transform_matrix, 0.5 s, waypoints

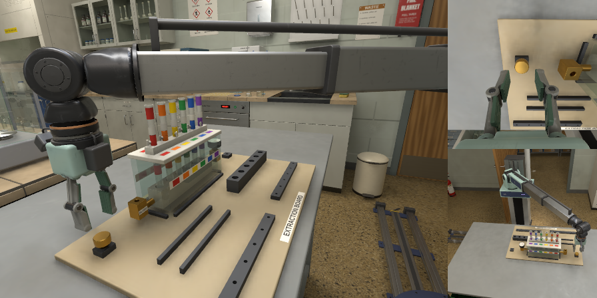R 822 673 962, 0 0 -100, 6 -100 0, 40. Base. Camera 457 888 1193, 44 -84 -32, -89 -45 -3
matrix: 0.998 0.064 0.003 0.822 0.064 -0.998 -0.001 0.673 0.003 0.001 -1.000 0.962; gripper: 0.040
base: 0.000 0.000 0.000

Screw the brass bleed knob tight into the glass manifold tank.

matrix: 0.995 0.098 0.002 0.819 0.098 -0.995 -0.002 0.674 0.002 0.002 -1.000 0.917
